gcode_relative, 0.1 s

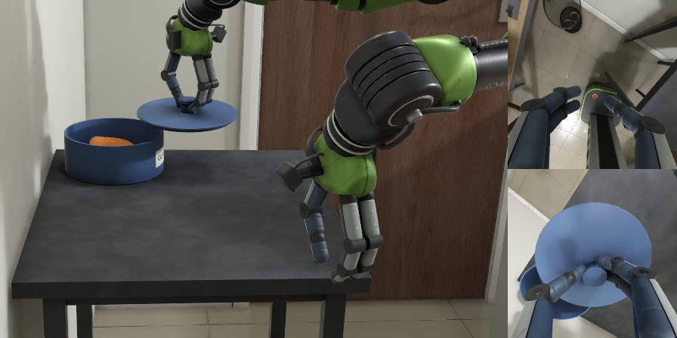R 451 -394 128, 0 -1 -100, -51 86 0, 17, tips 0 -17 144, 12 14 144, -12 21 146. L 472 239 112, 0 0 -100, 15 -99 0, 33, tips 0 26 145, 12 -24 146, -12 -24 147. Base. Camera 887 1009 523, -35 -87 -33, -93 36 4

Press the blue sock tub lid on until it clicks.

T1 G91 G1 X4.8 Y-1.4 Z-0.4 A0.3 B0.1 C0.0 S2.6
T2 G91 G1 X0.0 Y0.0 Z0.0 A0.0 B0.0 C0.0 S33.5
